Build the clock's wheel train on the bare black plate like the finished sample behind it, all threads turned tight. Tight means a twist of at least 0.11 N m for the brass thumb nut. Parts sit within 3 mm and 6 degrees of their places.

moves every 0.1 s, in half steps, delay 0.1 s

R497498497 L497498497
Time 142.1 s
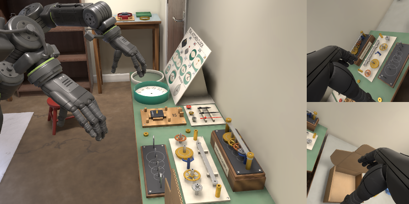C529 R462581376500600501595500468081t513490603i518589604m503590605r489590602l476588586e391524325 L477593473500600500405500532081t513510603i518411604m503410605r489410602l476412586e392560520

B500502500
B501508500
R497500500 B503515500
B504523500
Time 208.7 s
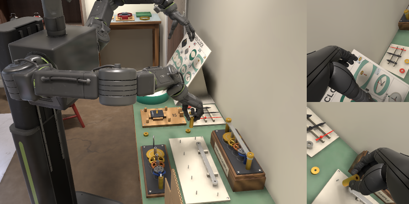C529 R532642482500600500599500516009t513529604i520550605m505551605r491535551l482534546e475577414 L528593569500600500405500532081t513510603i518411604m503410605r489410602l476412586e443559615

R385488453500476503500e452478420
R382496454500476503500e447484421
R382500454500474503500e443490423
R391502456500476503500e444492429
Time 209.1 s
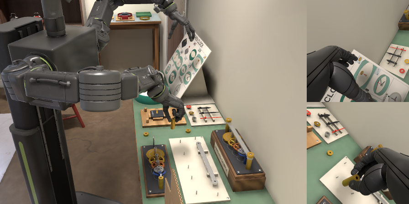C529 R513639474500600500596500529009t513529604i520550605m505551605r491535551l482534546e467573400 L528593568500600500405500532081t513510603i518411604m503410605r489410602l476412586e443560615

R408504464500480503500
R435508476
R463510487500494500500
R484512494
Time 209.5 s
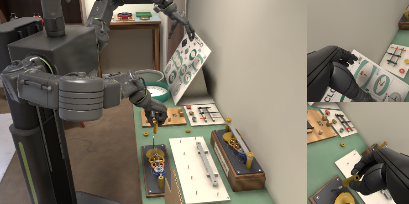C529 R499640469500600500592500539009t513529604i520550605m505551605r491535551l482534546e459572390 L528592568500600500405500532081t513510603i518411604m503410605r489410602l476412586e443560615

R494508497500498500500t501504499m500496499
hold
hold
hold
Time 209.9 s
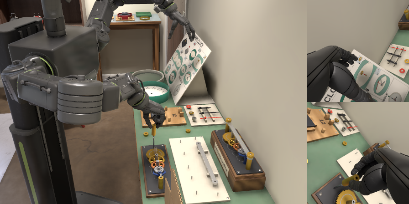C529 R498642468500600500592500539009t513529604i520550605m506550605r491535551l482534546e458573389 L528593568500600500405500532081t513510603i518411604m503410605r489410602l476412586e443560615

R497498500
hold
hold
R497498500
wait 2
R497500500
R499502499
R498504496
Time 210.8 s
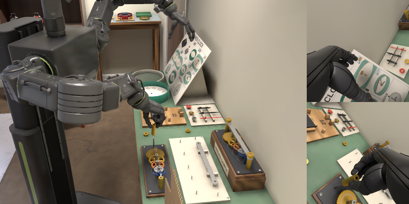C529 R498641469500600500592500539009t513529604i520550605m506550605r491535551l482534546e458573389 L528593568500600500405500532081t513510603i518411604m503410605r489410602l476412586e443560615

R498508496
R498512496
R499512499
R497512500
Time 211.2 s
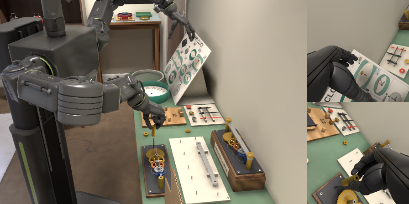C529 R498643468500600500592500539009t513529604i520550605m506550605r491535551l482534546e458574389 L528593568500600500405500532081t513510603i518411604m503410605r489410602l476412586e443560615

R496512502
R494514500
R494514500
R494514500
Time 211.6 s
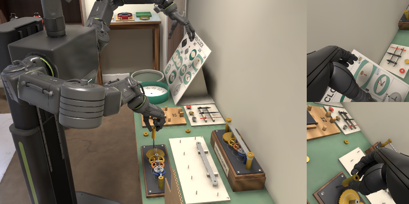C529 R498645468500600500592500539009t513529604i520550605m506550605r491535551l482534546e459576389 L528593568500600500405500532081t513510603i518411604m503410605r489410602l476412586e443560615

R496512499
R497514500
R497514500
R497514500
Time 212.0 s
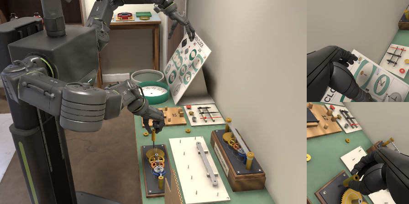C529 R498648469500600500592500539009t513529604i520550605m506550605r491535551l482534546e459578389 L528593568500600500405500532081t513510603i518411604m503410605r489410602l476412586e443560615

R497514497
R497514497
R497514497
R497512500
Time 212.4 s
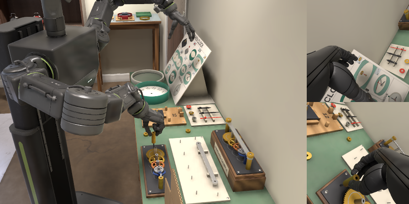C529 R498650468500600500592500539009t513529604i520550605m506550605r491535551l482534546e460580390 L528593568500600500405500532081t513510603i518411604m503410605r489410602l476412586e443560615

R497512500
R497514500
R497514500e504504504
R497514500t499504499
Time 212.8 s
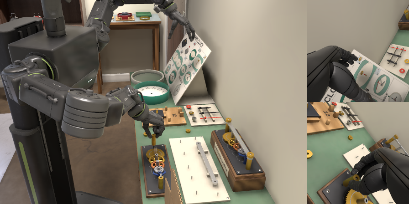C529 R498653469500600500592500539009t513529604i520550605m506550605r491535551l482534546e460582390 L528593568500600500405500532081t513510603i518411604m503410605r489410602l476412586e443560615

R497514500
R497514497
R497514497
R497510497
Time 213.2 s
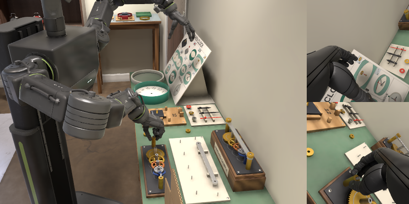C529 R498655469500600500592500540009t512528604i520550605m506550605r491535551l482534546e461583390 L528593568500600500405500532081t513510603i518411604m503410605r489410602l476412586e443560615

R497506500
hold
hold
hold
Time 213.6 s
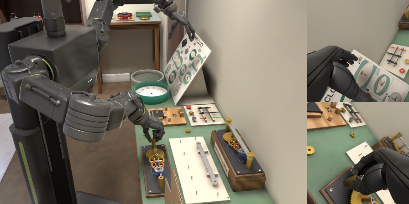C529 R498657469500600500592500539009t512528604i520549605m506550605r491535551l482534546e461585390 L528593568500600500405500532081t513510603i518411604m503410605r489410602l476412586e443560615

Rt500503499m500498499
R499498499t500501500i500500501m500499500
Rt500499500i500501500m500501500
R499492499t500498500i500502500m500502500
R499468499t500498500i500503500m500502500
R501442496t500501500i500500499m500499500
R521442486500504500500t500496500i500504500m500504500r500500501l500500501
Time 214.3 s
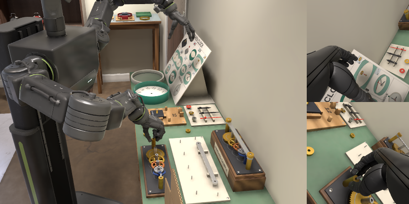C529 R498655469500600500592500539013t512526604i520551605m506552606r491535551l482534546e461584390 L528593568500600500405500532081t513510603i518411604m503410605r489410602l476412586e443560615

R546462477500508500500t500494500i500506501m500506500r500500502e494464497
R581482463500516500500i500506501l500500501e502476504
R606492451500520500500i500504500r500500502l500500501e506486508
R621498443500522500500i500502500l500500501e512494514
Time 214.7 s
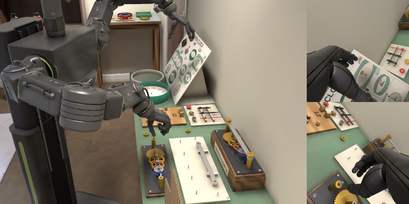C529 R505648465500600500593500536023t512521604i520557605m506557606r491535553l482534547e460577390 L528592568500600500405500532081t513510603i518411604m503410605r489410602l476412586e443560615

R627498440500522500500l500500501e516502518
R629498440499524499500r500500501l500500501e524500527
R625500441500524497500e527510530
R611518448500522497500e530522533
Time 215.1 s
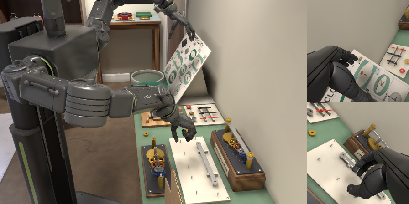C529 R526648456498600500597502523026t512520604i520559605m506558606r491535554l481534549e462577392 L528593568500600500405500532081t513510603i518411604m503410605r489410602l476412586e443560615

R590538456500516497500r500499501e528536531
R556558472500510497500e524540527
R526564486
R505548494
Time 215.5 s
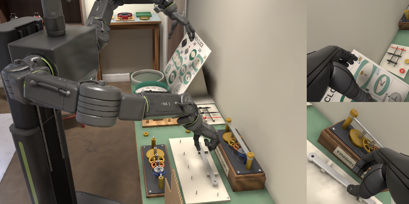C529 R542653448499600500599501513026t512520604i520559605m506558606r491534555l481534549e467581398 L528593568500600500405500532081t513510603i518411604m503410605r489410602l476412586e443560615

hold
R497508497
hold
hold
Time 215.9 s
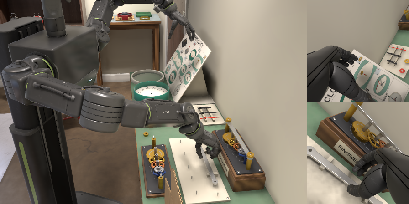C529 R543659448500600500599500512026t512520604i520559605m506558606r491534555l481534549e468585399 L528593568500600500405500532081t513510603i518411604m503410605r489410602l476412586e443560615

hold
hold
R499508499
R499516499t501503500i500497500m500496500l501499501
R499524499t501505500i500495500m500494500
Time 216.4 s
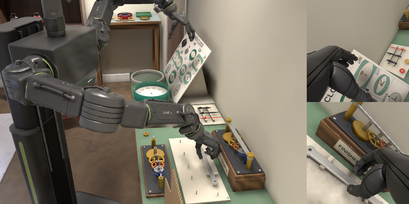C529 R543660448500600500599500512026t512520604i520559605m506558606r491534555l481534549e468585399 L528593568500600500405500532081t513510603i518411604m503410605r489410602l476412586e443560615

R499524499i500495500m500494500
R499518499t500504500i500495500m500494500
Rt500504500i500495500m500495500
Rt500504500i500495500
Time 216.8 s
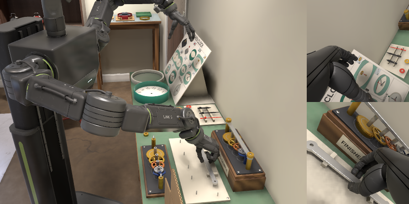C529 R543664448500600500599500512014t513526604i520552605m506551606r491534556l482533550e468588399 L528593568500600500405500532081t513510603i518411604m503410605r489410602l476412586e443560615

Rt500502500i500499500m499498499
Rt500506498i499498499m499496498r500500499l500500499
Rt501511496i499496498m499494497r500500497l500500498
Rt501511496i499495498m500493497l501500498
Rt501512496i499495498m500492497l501500498
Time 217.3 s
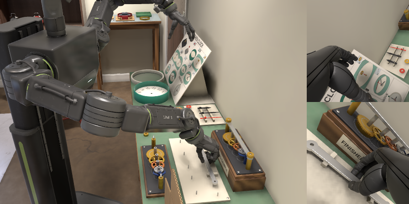C529 R543664448500600500599500512010t513527604i520550605m505550606r491534554l482533548e468588399 L528593568500600500405500532081t513510603i518411604m503410605r489410602l476412586e443560615

Rr500500498l501500498
R497494500r500500498
R497478500r500500498l500500498
R497456500
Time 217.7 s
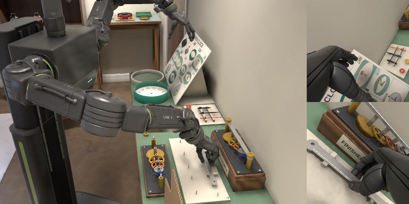C529 R543664448500600500599500512010t513527604i519550605m506549606r492533551l483533546e468588399 L528593568500600500405500532081t513510603i518411604m503410605r489410602l476412586e443560615

R493436499r500500498l500500498
R480424498e488448486
R449426493
R413436491499502501500i500495499r500501498l500501499
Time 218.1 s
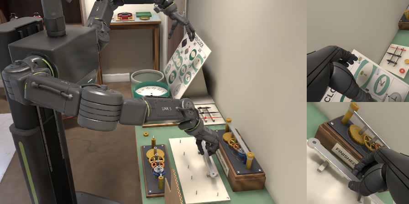C529 R542653448500600500599500512010t513527604i519550605m506549606r492533549l482533544e467583398 L528593568500600500405500532081t513510603i518411604m503410605r489410602l476412586e443560615

R382458486
R364476485
R356492484501502501500e431492436
R358498486e430498440
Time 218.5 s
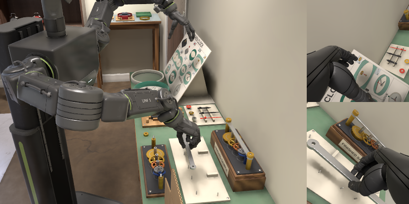C529 R523647446500600499599500511010t513527604i520550605m506549606r492534548l482534543e458576388 L528592568500600500405500532081t513510603i518411604m503410605r489410602l476412586e443560615

R375502488e437502450
R398506490e451508465
R435510494
R465512497
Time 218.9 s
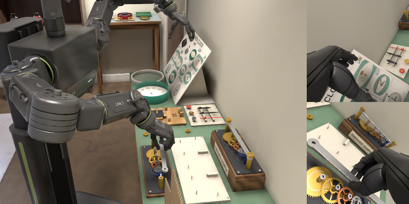C529 R504647444500600500599500511010t513527604i520550605m506549606r492534548l482534543e447577379 L528593568500600500405500532081t513510603i518411604m503410605r489410602l476412586e443560615

hold
R496504499t499511497r500501499l500501499
hold
hold
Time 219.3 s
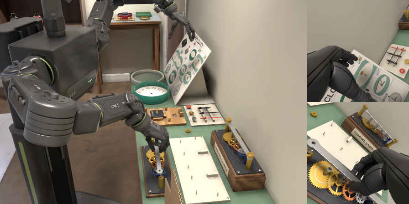C529 R501649444499600500599501511010t513527604i520550605m506549606r492535547l482535543e445578378 L528593568500600500405500532081t513510603i518411604m503410605r489410602l476412586e443560615

hold
hold
R497500500498500496500
R496500502498500493500
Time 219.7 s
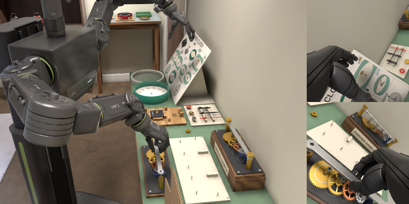C529 R501649444499600500599501511010t512527604i520549605m506549606r492535547l482535542e445578378 L528593568500600500405500532081t513510603i518411604m503410605r489410602l476412586e443560615

hold
R497498500
hold
Rt501512496r500501500
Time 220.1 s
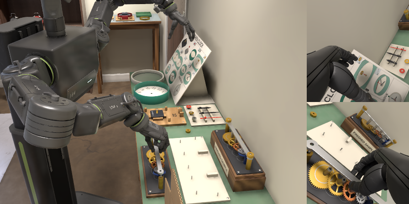C529 R501649444502600499599498511010t512527604i520549605m506549606r492535547l482535542e445579378 L528593568500600500405500532081t513510603i518411604m503410605r489410602l476412586e443560615

hold
hold
hold
hold
R499500499
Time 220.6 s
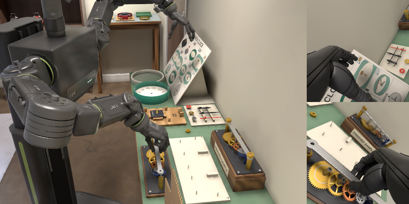C529 R501649444502600499599498511010t513527604i520549605m506549606r492536547l482535542e445579378 L528593568500600500405500532081t513510603i518411604m503410605r489410602l476412586e443560615

hold
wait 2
R496498499500498497500
hold
hold
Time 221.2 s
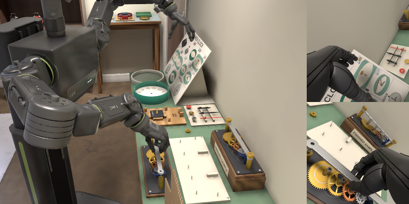C529 R501649444503600499599497511010t513527604i520549605m506549606r492536547l482535542e445579378 L528593568500600500405500532081t513510603i518411604m503410605r489410602l476412586e443560615

R497498500500498500500
hold
R499498499
hold
hold
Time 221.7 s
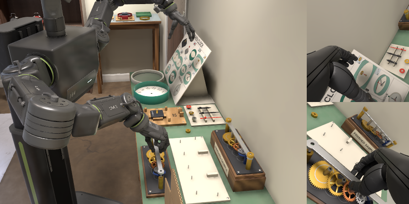C529 R501649444503600499599497513010t513527604i520549605m506549606r492536547l482535542e445579377 L528593568500600500405500532081t513510603i518411604m503410605r489410602l476412586e443560615

hold
R497502500
R497506500
R497510500
R499512499
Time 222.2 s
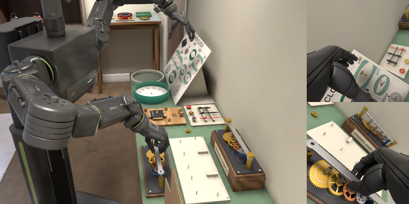C529 R501650444503600499599497512010t513527604i520549605m506549606r492536547l482535542e445579377 L528593568500600500405500532081t513510603i518411604m503410605r489410602l476412586e443560615

R499514499499500499500
R499514499
R496514499
R497512500
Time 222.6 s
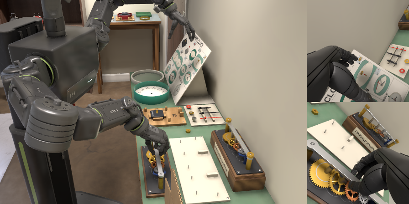C529 R501652444503600499599497512010t513527604i520549605m506549606r492536547l482535542e445581378 L528593568500600500405500532081t513510603i518411604m503410605r489410602l476412586e443560615

R497512500
R497510500
hold
hold
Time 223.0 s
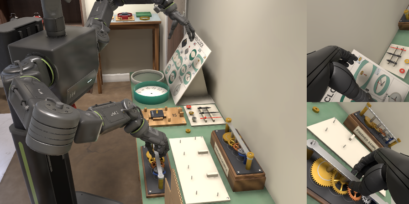C529 R501654444503600498599497512010t513527604i520549605m506549606r492536547l482535542e446583378 L528593568500600500405500532081t513510603i518411604m503410605r489410602l476412586e443560615

R499498499
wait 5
Rt501508498i499497499m500495498
R497498497t500502500i500499500m500499500
Rt500499500i500501500m500501500
R497494497t500499500i500502500m500502500
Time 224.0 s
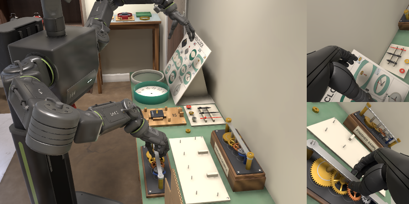C529 R501654444503600498599497512011t513526605i520550606m506550606r492536547l482535542e446583378 L528593568500600500405500532081t513510603i518411604m503410605r489410602l476412586e443560615

R497480500t500498500i500502500m500502500
R497464503t500501500i500499500m500499500
R492462523500494500500t500497500i500504500m500504500r500500501l500500501
R488472546501488501500t500491500i500509500m500510499r500500503l500499503
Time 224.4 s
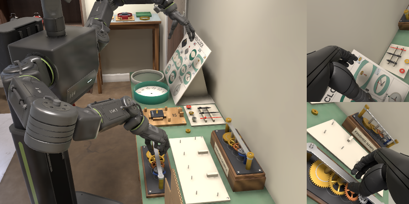C529 R501651444504600498599497512014t513525605i520551606m506551606r492536547l482535542e445581377 L528593568500600500405500532081t513510603i518411604m503410605r489410602l476412586e443560615

R480486580500478503500t500492500i500510500m500511499r500499503l501497503
R476494606500470503500r500498505l500499503e569494555
R472498624500466503500m499502500r500499503e580496569
R470498630501464501500r500500503l500500502e581496578
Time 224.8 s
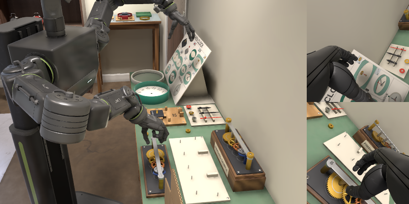C529 R498648457502600499597498525032t513517605i520561606m506562605r492534552l482533546e452580382 L528592568500600500405500532081t513510603i518411604m503410605r489410602l476412586e443560615

R468500631501464501500r500500502
R468500629501464501500
R469506627502464504500r500500502l500500501
R471514620502466504500l500500501e560512594
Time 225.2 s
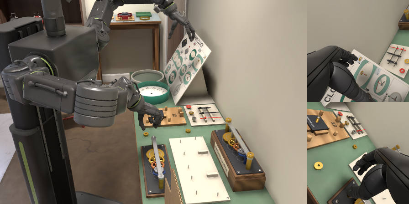C529 R494648480501600499590499545032t513517605i520562606m505561605r492534554l482533548e465579396 L528593568500600500405500532081t513510603i518411604m503410605r489410602l476412586e443560615

R477538590501476501500l501500502
R485560554501486501500
R492572523
R495568506
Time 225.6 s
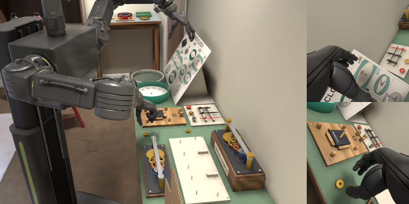C529 R491655494500600499583501556032t513517605i520562606m505561605r492534555l482533550e474584409 L528593569500600500405500532081t513510603i518411604m503410605r489410602l476412586e443559615

R496546499501498499500
hold
hold
hold
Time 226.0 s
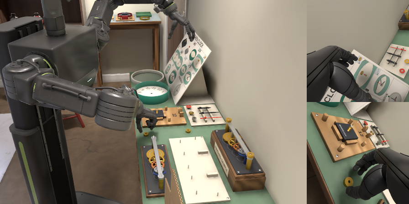C529 R490663495500600500582500557032t513517605i520562606m505561605r492534555l483533550e474591410 L528593568500600500405500532081t513510603i518411604m503410605r489410602l476412586e443559615

R499500499
hold
R499504499
R499512499
R499522499t500506500i500494500m500495500
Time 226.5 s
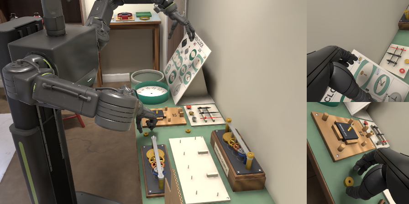C529 R490663495500600500582500557032t513517605i520562606m505561605r492534555l483533550e474592410 L528593568500600500405500532081t513510603i518411604m503410605r489410602l476412586e443559615

R497526497e500518503
R497524497t500505500i500494500m500495500e500516503
Rt500505500i500494500m500495500e502506504
Rt500504500i500494500m500495500
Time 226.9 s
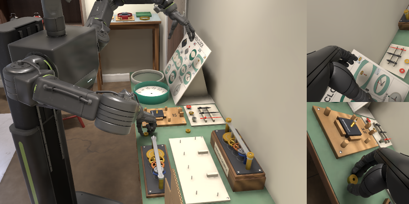C529 R490667495500600500582500557021t513523605i520555606m505556606r492534555l483533550e474595411 L528593568500600500405500532081t513510603i518411604m503410605r489410602l476412586e443560615

Rt500504500i500494500m500494500
Rt500500499i500498500m500494500
Rt500504499i499497499m500499499
Rt501508498m500499498r500500498l500500498
